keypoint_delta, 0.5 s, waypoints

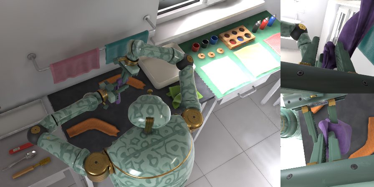R -18 1137 846, -27 94 -21, -61 0 79, 7. L -12 1168 844, 79 5 61, -61 1 79, 32. Base. Camera 1451, 5 83 56, 100 -6 0

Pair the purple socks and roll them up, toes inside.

R499481504498500503503500496 L500500500500500500500500500 B500500500
